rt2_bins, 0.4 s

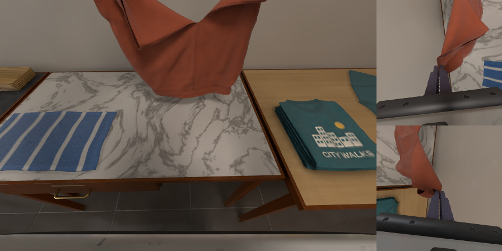R 671 -211 688, 67 2 -74, 74 2 67, 4. L 659 228 684, 66 2 -75, -75 -1 -66, 4. Base. Head 0 52. Camera 146 0 683, 62 0 -79, 0 -100 0

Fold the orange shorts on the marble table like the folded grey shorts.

0 128 128 128 128 128 128 252 128 128 128 128 128 128 255 128 128 128 128 128
